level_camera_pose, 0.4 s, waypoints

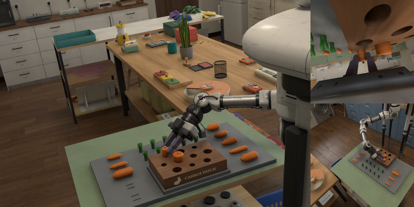R -38 684 1159, -69 54 -48, 57 0 -82, 24. Base. Camera 784, -5 39 92, 99 12 0
R491671540431554452557500418024 B500500500

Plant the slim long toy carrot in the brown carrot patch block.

R491672540432555452558501418035
